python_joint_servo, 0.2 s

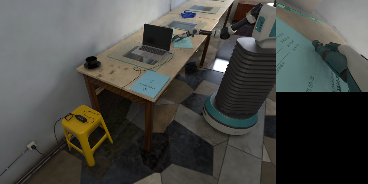R joints 30 28 65 41 -36 -19, 642 -457 761, 38 0 -92, 92 -1 38, 18, tips 69 87 87, 30 117 117, 6 124 124, -19 117 119, -43 99 102. Torso joints 291. Base. Camera 937 1416 1579, 7 -76 -65, -100 -8 -2
arm.servo_j([0.530, 0.489, 1.136, 0.716, -0.621, -0.327])
arm.gripper.move(0.018)
arm.move_thumb(0.069, 0.087, 0.087)
arm.move_index(0.030, 0.117, 0.117)
arm.move_middle(0.006, 0.124, 0.124)
arm.move_ring(-0.019, 0.117, 0.119)
arm.move_little(-0.043, 0.099, 0.102)
torso.move(0.291)
base.move(0.000, 0.000, 0.000)

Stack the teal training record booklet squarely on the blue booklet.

arm.servo_j([0.374, 0.521, 1.333, 0.655, -0.630, -0.182])
arm.gripper.move(0.016)
arm.move_thumb(0.069, 0.088, 0.087)
arm.move_index(0.030, 0.116, 0.117)
arm.move_middle(0.005, 0.121, 0.126)
arm.move_little(-0.042, 0.098, 0.102)
base.move(0.000, 0.000, 0.001)
